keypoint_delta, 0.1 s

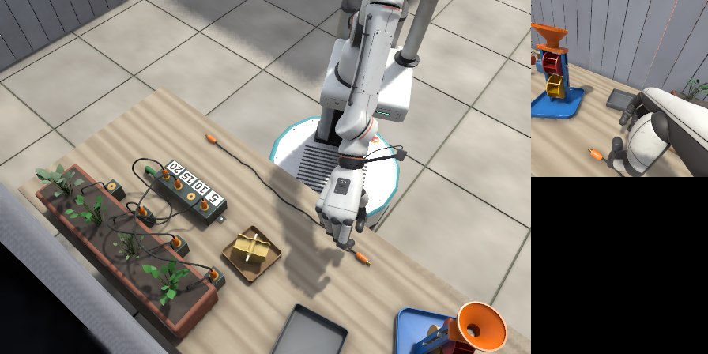R 247 970 450, 26 91 -31, -54 -13 -83, 16, tips 24 40 154, 24 93 156, 9 62 105, -14 57 94, -30 55 85. Base. Camera 1086, 1 83 55, 100 -1 0

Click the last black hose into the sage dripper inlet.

R509538503526488495515492491t500500500i500500500m500500500r500500500l500500500 B500500500
